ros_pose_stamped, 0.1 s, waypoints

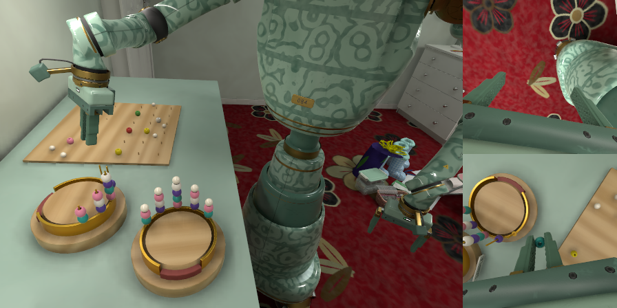R 533 -349 953, 24 -6 -97, -21 -98 0, 16. L 88 354 655, -1 1 -100, 0 -100 -1, 110. Base. Camera 803 160 1282, -72 -39 -57, -53 85 8
right_pose: {position: {x: 0.5335, y: -0.3489, z: 0.9533}, orientation: {x: 0.986, y: -0.107, z: 0.125, w: 0.015}}
right_gripper: {position: 0.0161}
left_pose: {position: {x: 0.0882, y: 0.3539, z: 0.6552}, orientation: {x: -1.000, y: 0.000, z: 0.003, w: 0.003}}
left_gripper: {position: 0.1100}
base: {forward: 0.0000, left: 0.0000, turn_left: 0.000}

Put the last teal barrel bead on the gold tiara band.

right_pose: {position: {x: 0.5523, y: -0.3089, z: 0.9519}, orientation: {x: 0.989, y: -0.075, z: 0.127, w: 0.010}}
right_gripper: {position: 0.0000}
left_pose: {position: {x: 0.0879, y: 0.3540, z: 0.6557}, orientation: {x: -1.000, y: -0.001, z: -0.004, w: 0.002}}
base: {forward: 0.0002, left: 0.0000, turn_left: 0.000}
